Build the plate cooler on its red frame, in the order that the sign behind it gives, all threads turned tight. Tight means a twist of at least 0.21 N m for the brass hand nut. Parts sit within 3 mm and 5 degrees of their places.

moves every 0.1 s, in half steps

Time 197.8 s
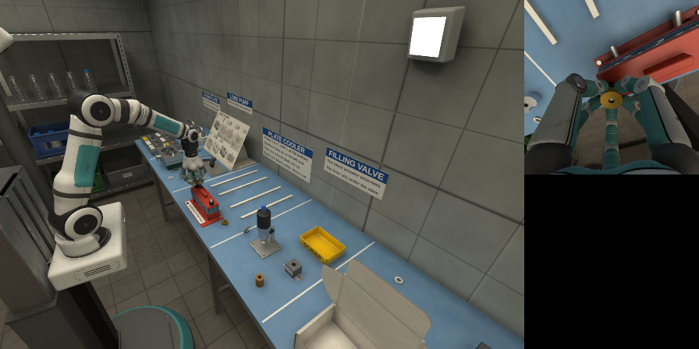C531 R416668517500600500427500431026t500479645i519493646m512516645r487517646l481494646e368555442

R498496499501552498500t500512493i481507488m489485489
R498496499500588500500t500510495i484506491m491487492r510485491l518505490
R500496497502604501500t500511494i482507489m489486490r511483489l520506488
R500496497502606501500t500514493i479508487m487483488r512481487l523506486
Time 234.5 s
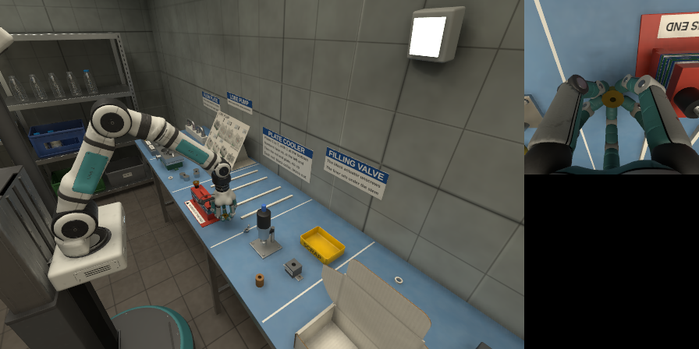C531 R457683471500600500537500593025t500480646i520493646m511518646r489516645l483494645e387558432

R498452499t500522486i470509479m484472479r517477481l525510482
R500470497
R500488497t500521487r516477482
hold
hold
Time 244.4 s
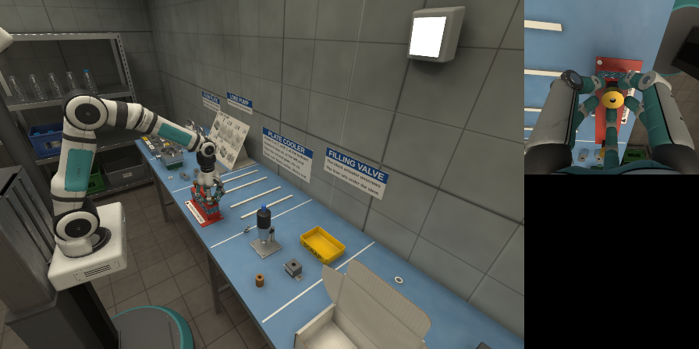C531 R441668482500600500401500515040t500472647i526491646m516523646r484522647l474491646e372552429

R500498497500394500500t500505500i496501501m498497501r503496500l503501501
R500498497500402500500t500505500i496502500m497496500r503496500l504501500
R498498499500440500500t500505500i494502500m496495500r503496500l505502500
R498498496501478498500t500501499i498501499m498498499r501499499l502501499
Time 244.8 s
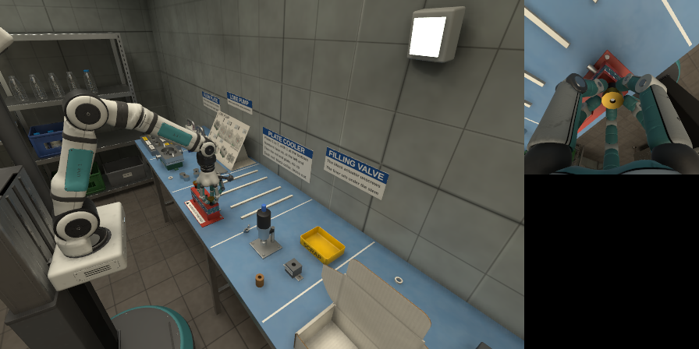C531 R441668482500600499409500459030t500478647i522493647m514519648r486518647l478493647e372552429

Rt500506497i491503496m494492495r506493496l509503496
R500498497t500511493i483506490m489485489r511486490l516505490
Rt500515492i479507487m487481486r514482487l521507487
Rt500514492i479507486m486481486r514481486l521507487
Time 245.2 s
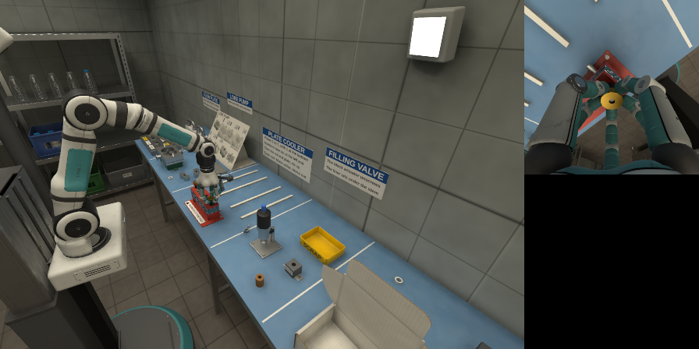C531 R441668482500600500409500459025t500481645i519494645m513517645r488517645l480493645e372552429

R500494497500524500500t500517490i474508482m483477482r517477482l525509483
R500494497500564500500t500518489i472508481m481476480r518476480l527510482
R500494497500594500500
R500494497501604498500r517476480l526510482
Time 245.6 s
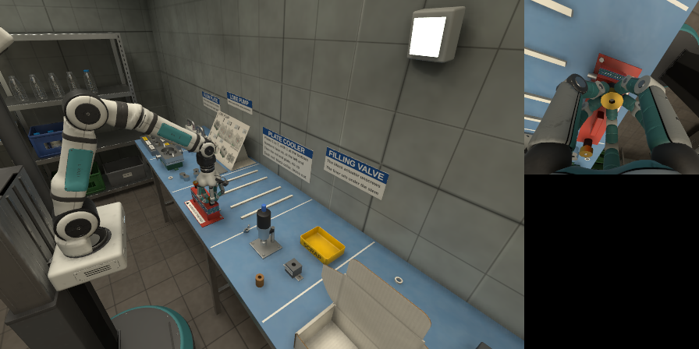C531 R441668481500600499400500508024t500481644i519494645m513516645r488517645l481493645e372552429

R500494500501606498500m481477480
R500494500500606500500
R500494500500604500500
R500494500500604500500
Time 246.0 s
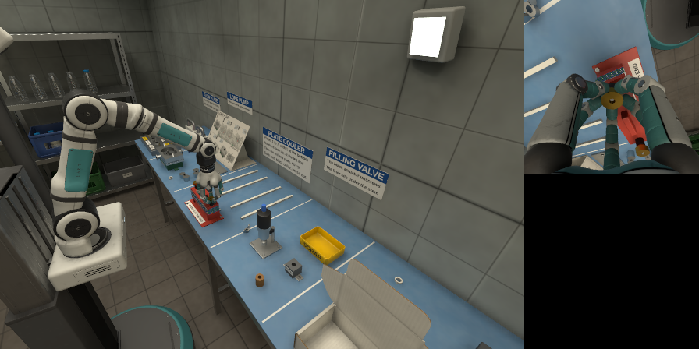C531 R441668481500600499435500576024t500481645i519494645m513516645r489516645l481493645e372552429

R500494500501606498500m480478481r516476481l525510483
R500494500501606498500
R500494500500604500500
R501494498500604500500
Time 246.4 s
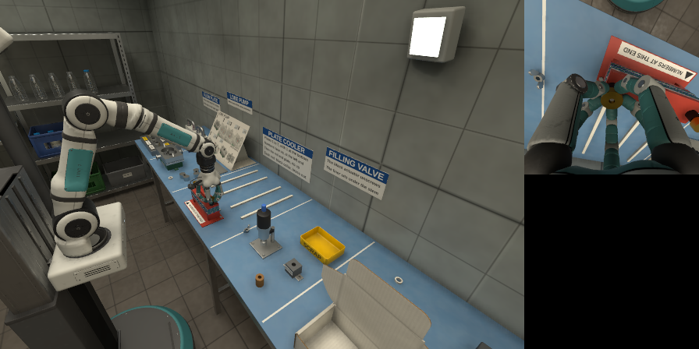C531 R441668481499600499507501600024t500481645i519494645m513516645r488516645l481493645e372552429

R501494498501606498500
R501494498501606498500
R501494498501604498500i473509481m480479481r516477481l525511482
R503494500500604500500
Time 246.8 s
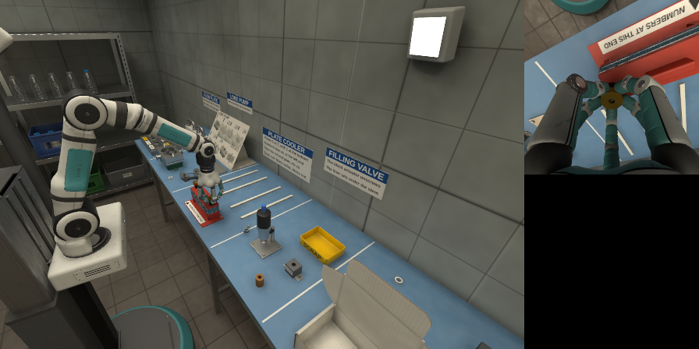C531 R441668481500600500568500573024t500481645i519494645m513516645r488516645l481493645e372552429

R503494500500604500500
R503494500501606498500
R501494498501606498500
R501494498501604498500
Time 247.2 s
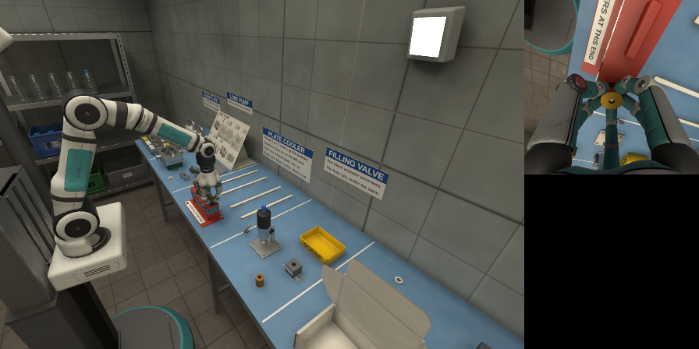C531 R441668481500600500600500495024t500481645i519494645m513516645r488516645l481493645e372552429

R503494500500604500500
R501494498500606500500
R501494498500606497500
R501494498500604497500i473508481m480479481l525512482
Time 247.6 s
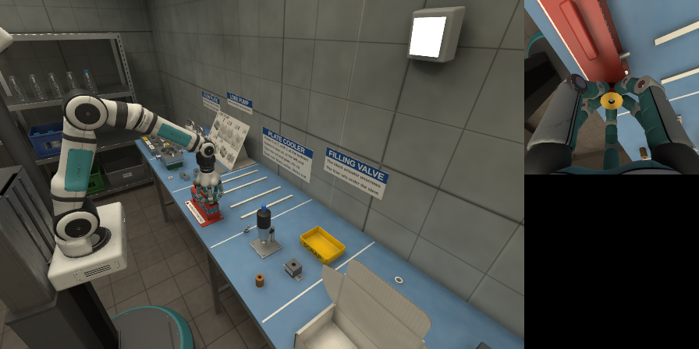C531 R441668482500600499567499426024t500481645i519494645m512516645r488516645l481493645e372552429

R501494498500604500500
R503494497500606500500
R503494497501606498500
R501494498501604498500t500515492i478506486m484483486r514481485l521510486
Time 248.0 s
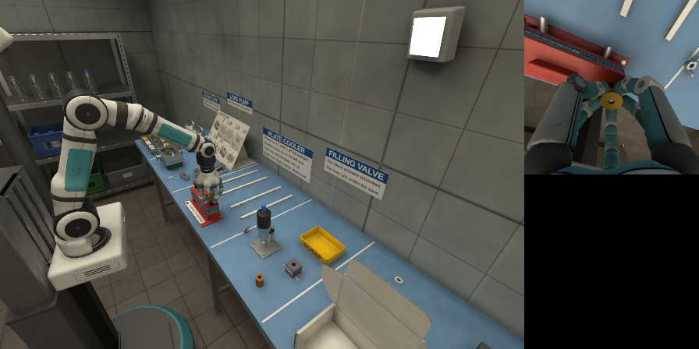C531 R441668482500600500505500400024t500481644i519494645m512516645r488516645l481493645e372552429

R500494497500604500500t500506497i491502495m493493495r506492495l508504495
R500496497500604500500t500499500i500499500m500499500r500499500l500499500
R500496497500578500500i501500500m501500500r499500500
R500496497500538500500t500499500l500499500
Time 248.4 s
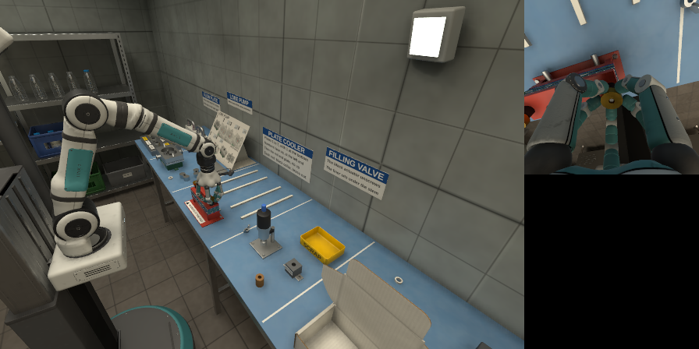C531 R441668482500600500437500422029t500479645i520494645m514518646r486518646l479492645e372552429

Ri500500499m500500499r500500499l500500499
Rt500498500i502499500m500502499r499501499l498500500
Rt500493500i506498500m502505499r497504499l494499500
R497498497500496500500t500492501i507498501m503506500r496505500l493499501
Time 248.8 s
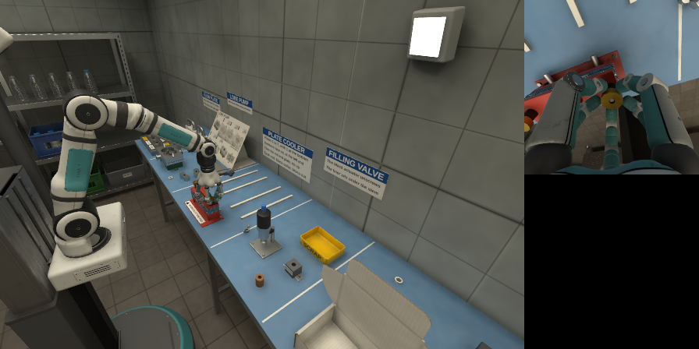C531 R441668482500600500436500423035t500475645i523493645m515521645r485521645l476492645e372552429

R497498497500464500500i506498501m503505501l495499501
R498498496500424500500r499502501
R500498497500402500500t500499501i502499501m501501501r500501501l499500501
R500498497500396500500
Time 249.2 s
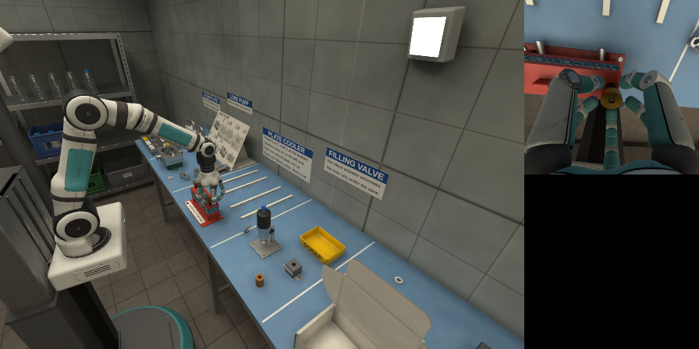C531 R441668482500600499487499401044t500471646i528491646m518524646r482524646l472491646e372552429

R500498497500394500500l499500500
R498498496500394500500
R498498496502396501500
R500498497502396501500
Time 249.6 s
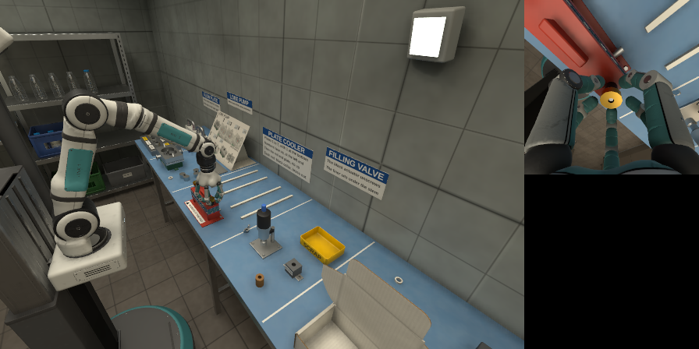C531 R441668482500600500561500421044t500470647i528491647m518524647r483524647l472491646e372552429

R500498497500396500500
R498498499500396500500t500501500i499500500m499499500r501499500l501500500
R497498497500396500500t500505498i493502498m496495498r504494498l506502498
R498498496500394500500t500501500i498500500m499498500r501499500l502500500
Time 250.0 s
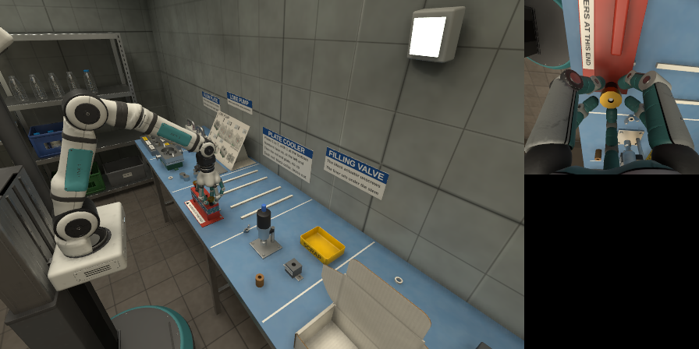C531 R441668482500600499599500486038t500473646i525492646m516522646r484522646l474492646e372552429

R500498497500394500500t500504498i495502498m497496498r503496498l504501498
R500498497502396501500t500499501i502499501m501501501r499501501l499500501
R500498497502396501500t500499501r499501501
R498498496500396500500i503499501
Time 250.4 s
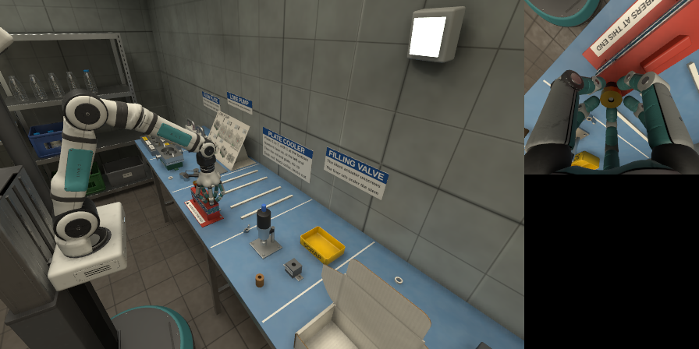C531 R441668482500600500586500552038t500473646i525492646m516522646r485521646l474492646e372552429

R498498496500396500500
R498498499500394500500
R500498497500394500500
R500498497500396500500
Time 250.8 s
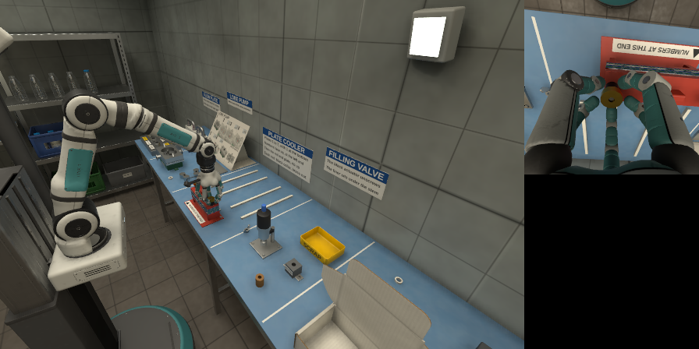C531 R441668482500600500515500599039t500472647i527491646m516522647r484522647l474492646e372552429

R498498496500396500500
R497498497500396500500
R497498497500396500500
R500496497500394500500
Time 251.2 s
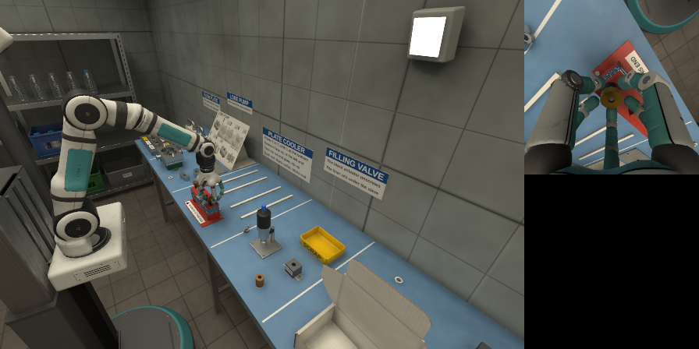C531 R441668482500600499441500581039t500472647i527491646m516522647r484522647l474492646e372552429

R500498497500394500500
R500498497500396500500
R498498496502396501500
R498498496502396501500t500503500i498501500m499498500r501498500l502500500
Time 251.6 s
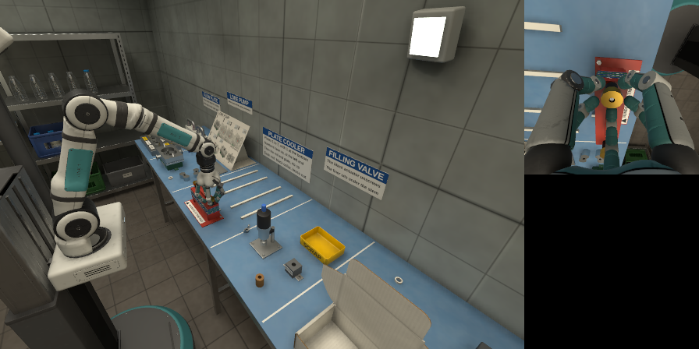C531 R441668481500600500401500516039t500472647i527491646m516522647r484522647l474492646e372552429

R498498496500396500500t500506500i496502500m497496500r503496500l504501500
R500498497500400500500i496502500l504501500
R498498499500434500500t500505500i495501500m497496500r503496500l504502500
R500498497501474498500i495501500m497497500r502497500l504501500
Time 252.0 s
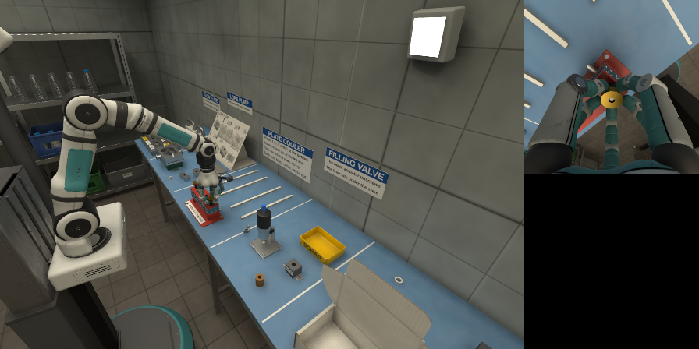C531 R441668482500600499409500459029t500478647i522493647m514518647r487518647l478493647e372552429

Rt500505498i494502497m496494497r504494497l506502497
Rt500510495i487504493m492489493r509488492l513504493
R500498497500506500500t500511494m492489492r510488491
R500496497500540500500t500509495i490504494m494491494r509490493l511503494
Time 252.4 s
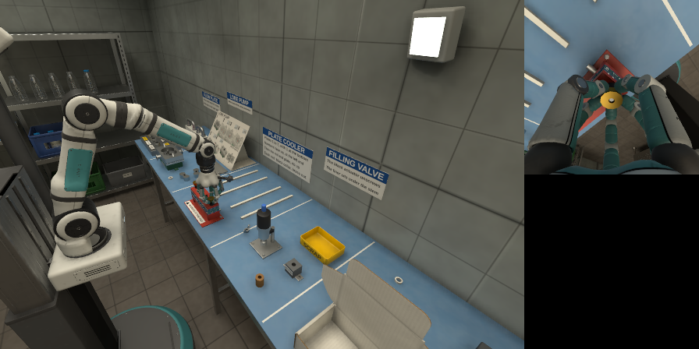C531 R441668481500600500407500463025t500480646i520493646m512516646r487517646l480494645e372551429

R500496497500580500500t500509495i489504494m493491494
R500496497500600500500t500510495i488505494m492490494r509488493l512503494
R500496497500604500500t500512493i485506491m490487491r511486490l515504491
R500496497500604500500t500513493i484507490m489486490r511485489l516504491
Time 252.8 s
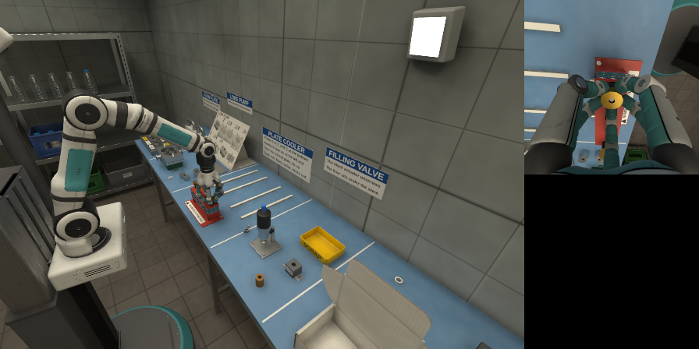C531 R441668481500600499403500525025t500480646i520493646m512516646r488517646l480494645e372552429

R500496497500604500500
R497496497501606498500t500513493i483507490m488485490r512484489l517504491
R498496499501606498500t500514492m488485489r513483488l518504490
R500496497500604500500i482508489
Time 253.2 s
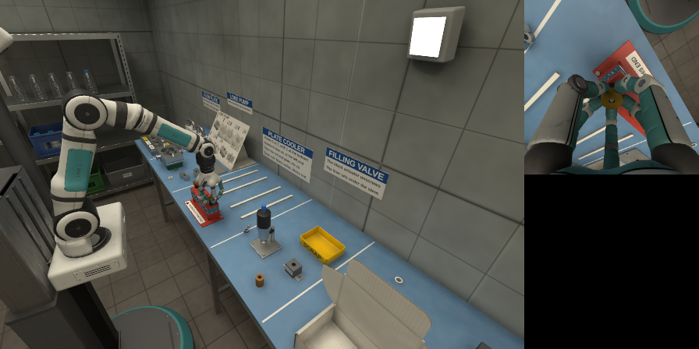C531 R441668481500600500449500586025t500480646i520493645m512516645r488516646l481494645e372551429

R500496497500604500500
R498496499500606500500
R498496499500606500500
R500496497500604500500
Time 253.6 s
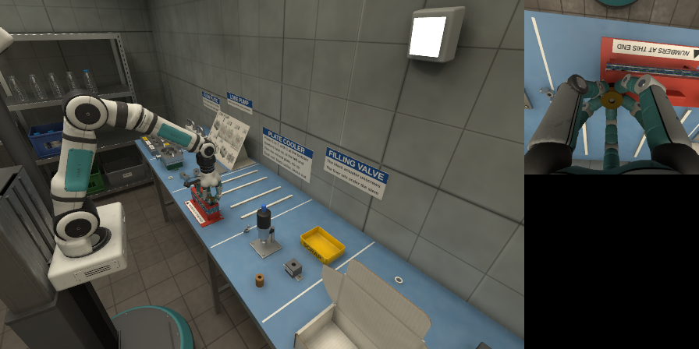C531 R441668481500600500524501597024t500480646i520493645m512516645r488516646l481494645e372552429

R500496497500604500500
R500496497500606500500
R500496497501606498500l518503490
R500496497501604498500
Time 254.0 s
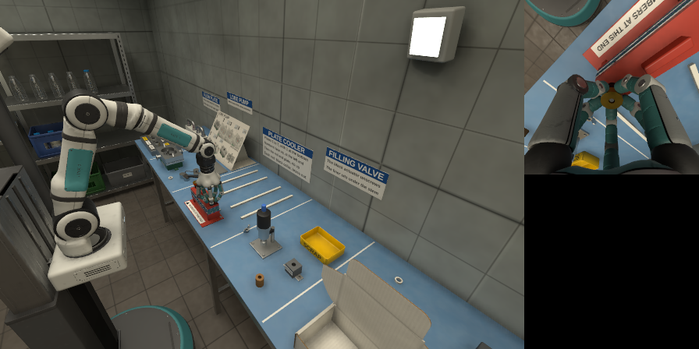C531 R441668481500600500590500544024t500480646i520493645m512516645r488516646l481494645e372552429

R500496497500604500500
R500496497500606500500
R500496497500606500500
R500496497500604500500
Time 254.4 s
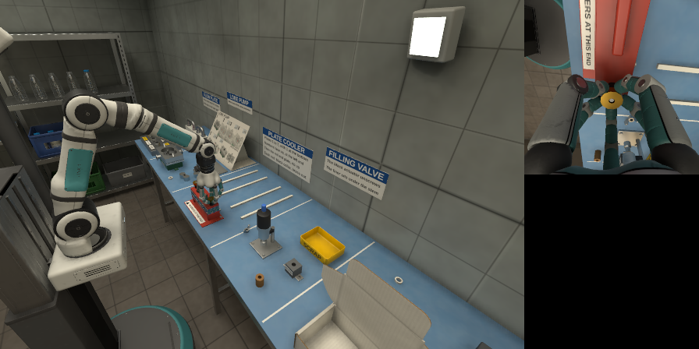C531 R441668481500600500595500468024t500480646i520493645m512516645r488516646l481494645e372552429

R500496497500604500500
R500496497500606500500
R500496497500606500500i483509489m487485489l518503490
R500496497498604499500
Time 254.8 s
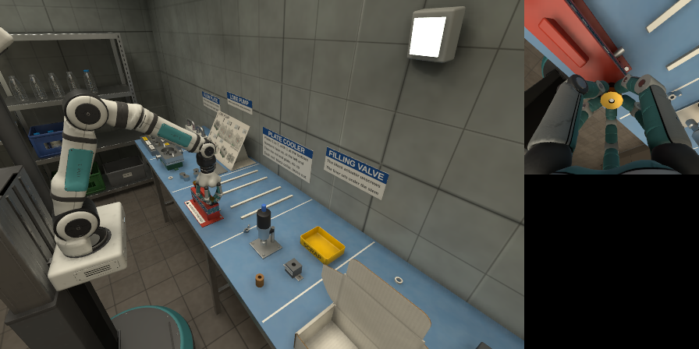C531 R441668481499600500553500415024t500480646i520493645m512516645r487516646l481494645e372552429

R500496497498604499500
R500496497501606498500
R500496497501606498500t500509495i489505494m493490494r509490493l511502494
R500496497500604500500t500501499i498501499m499498499r502498499l502500499
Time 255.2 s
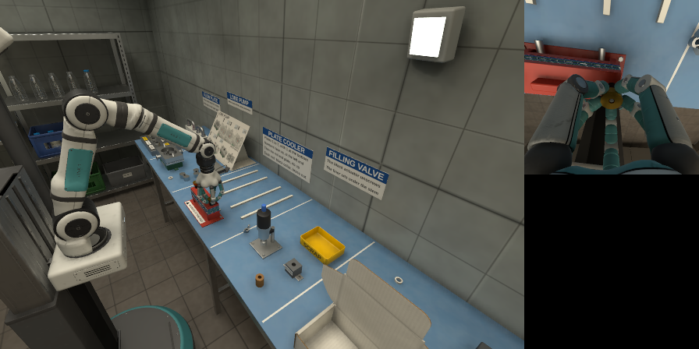C531 R441668481500600500469500405025t500480646i520493645m512516645r487516646l480494645e372552429

R500496497500598500500t500499500i501500500m501500500r500501500l499500500
R500496497500562500500m500501500
R498496496500522500500t500499500i501500500m500501500r500500499
Rl500499500
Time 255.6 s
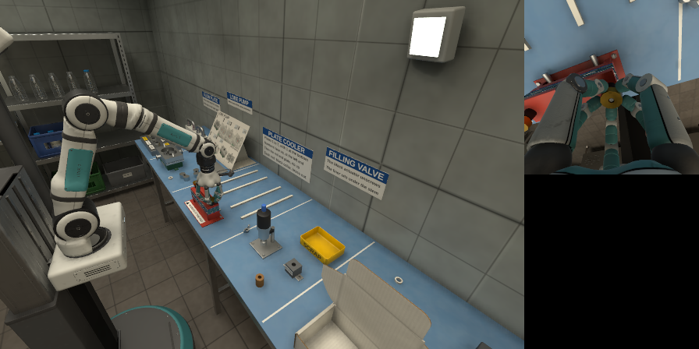C531 R441668481500600500437500423029t500478646i522493646m513518646r486518646l478494646e372552429

Rt500496500i504499500m502503500r498503500l497498500
R498498499t500493500i506498500m504505500r496506500l494497500
R498498499500484500500l494497500
R498498499500444500500i503499501l496498501
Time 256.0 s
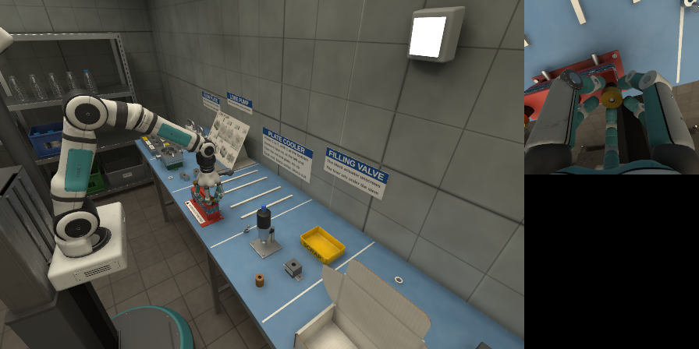C531 R441668481500600500440499420039t500472646i526491646m516522646r483522646l474491646e372552429

R500498497500410500500m501502501r499501501
R498498496500398500500i501500501l500500501
R498498496500396500500
R500498497502396501500
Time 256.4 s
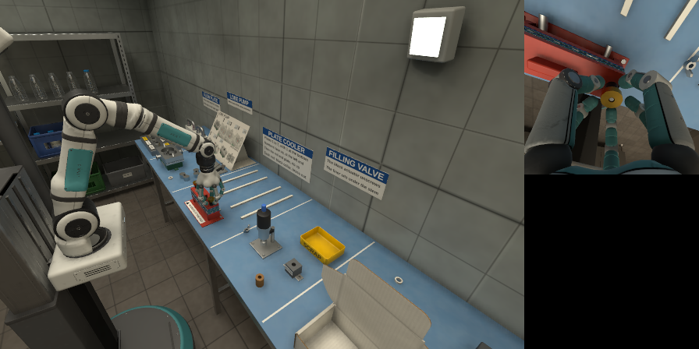C531 R441668481500600499507499400043t500471646i528491647m517524647r482524647l472491647e372552429

R500498497502396501500
R500500497500396500500
R498498496500394500500
R500498497500394500500t500501501i499500500m500499500r501499500l501501500
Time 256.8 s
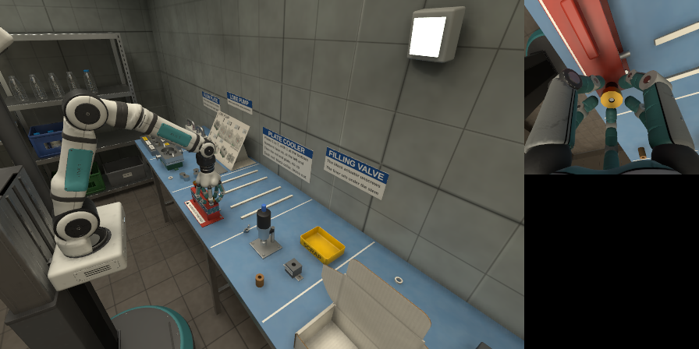C531 R441668481500600499581500442043t500471646i528491647m517524647r482523647l472491647e372552429

R500498497502396501500t500502499i496501498m497496498r503496498l505502498
R498498499502396501500t500500501i499500500m500499500r501500500l501501500
R500498497500396500500t500501500
R498498496500396500500r500501501
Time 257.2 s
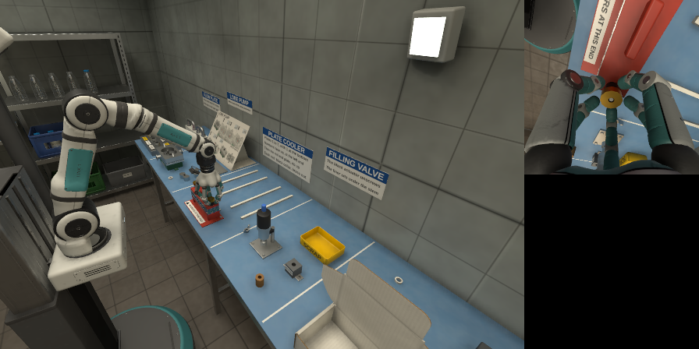C531 R441668481500600499599500515040t500472647i527491646m516522647r484523646l474492647e372552429

R498498496500396500500
R498498499500394500500
R498498499500394500500
R500498497500396500500
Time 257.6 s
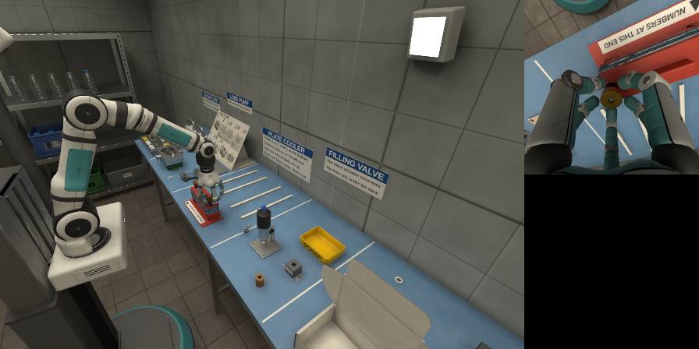C531 R441668482500600499560500580040t500472647i527491647m517522647r484522647l474492647e372552429

R500498497500396500500
R500498497500396500500
R498498496500396500500
R498498496502396501500
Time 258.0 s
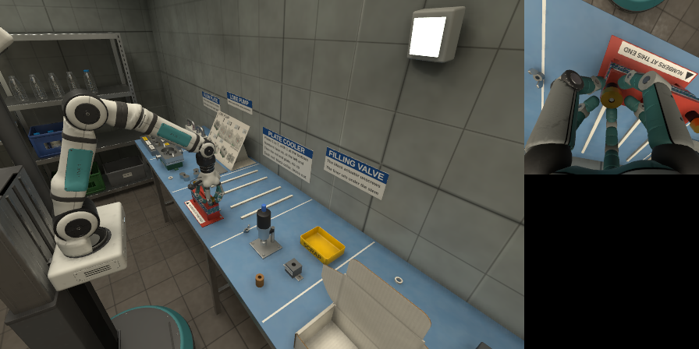C531 R441668481500600500487500599040t500472647i527491647m517522647r484522647l474492647e372552429

R500498497502394501500
R500498497500394500500
R498498499500396500500
R497498497500396500500
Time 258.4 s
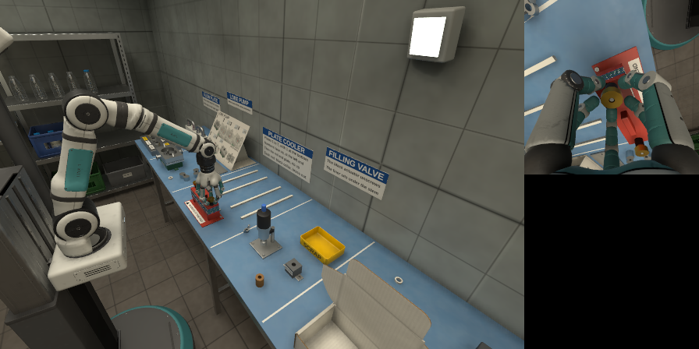C531 R441668482500600500421500561040t500472647i527491647m517522647r484522647l474492647e372552429

R498498496500396500500
R500498497500396500500t500501500i499500500m499499500r501499500l501500500
R500498497500396500500t500504500i496501500m497497500r503496500l505501500
R500498497500394500500t500505500i495502500m497496500r503495500
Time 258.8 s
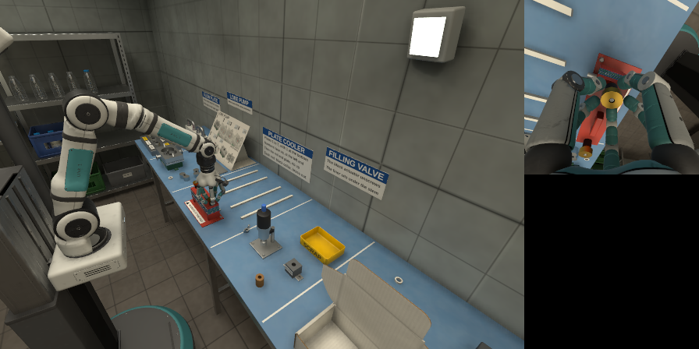C531 R441668481500600499401500488035t500474647i525492647m515521647r485521647l476492647e372552429

R498498496500414500500t500505500i495502500m497496500r503495500l505502500
R500498497503456500500t500504500i495502500m497496500l504501500
R500498497t500505497i493502496m495494496r505493496l508503496
R500498497500500500500t500511494i485505491m491487491r511486490l516505491
